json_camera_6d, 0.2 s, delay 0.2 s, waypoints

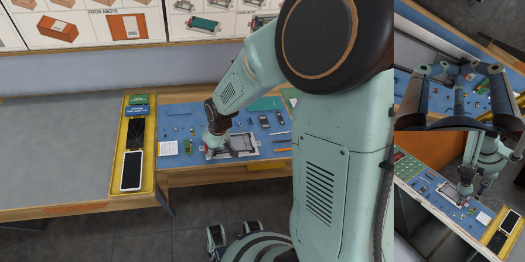R 64 72 713, -1 54 84, -100 8 -6, 5, tips 0 -10 133, 10 5 133, -9 5 133. Base. Camera 1488, 0 -53 -85
{"arm": {"position": [0.064, 0.072, 0.713], "rotation": [0.098, 0.840, -0.534, -0.995, 0.079, -0.059], "gripper": 0.005, "thumb": [0.000, -0.010, 0.133], "index": [0.010, 0.005, 0.133], "middle": [-0.009, 0.005, 0.133]}, "base": [0.000, 0.000, 0.000]}

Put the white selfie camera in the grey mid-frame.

{"arm": {"position": [0.064, 0.072, 0.713], "rotation": [0.106, 0.842, -0.528, -0.994, 0.087, -0.061], "gripper": 0.010, "thumb": [0.000, -0.011, 0.133], "index": [0.012, 0.006, 0.133], "middle": [-0.011, 0.006, 0.133]}, "base": [0.000, 0.000, 0.000]}
